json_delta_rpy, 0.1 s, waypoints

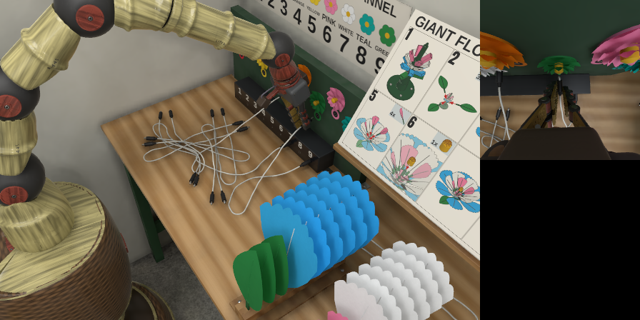R 754 -80 129, 35 3 -94, 9 -100 0, 10. Camera 179 -831 919, 32 63 -71, 88 -48 -4

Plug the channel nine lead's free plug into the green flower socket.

{"arm": {"position": {"x": 14.8, "y": 1.6, "z": -1.4}, "rotation": {"roll": 0.0, "pitch": -0.1, "yaw": 0.0}, "grip": 0.06}}
